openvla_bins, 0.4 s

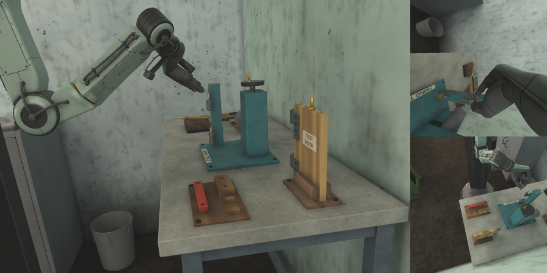R -29 -152 936, 68 52 51, -46 -24 86, 7, tips 19 37 149, 22 73 150, 8 53 80, -13 50 72. Camera 339, -8 -96 -27

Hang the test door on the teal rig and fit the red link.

151 126 151 126 116 124 0 128 128 128 128 128 128 128 128 128 128 128 128
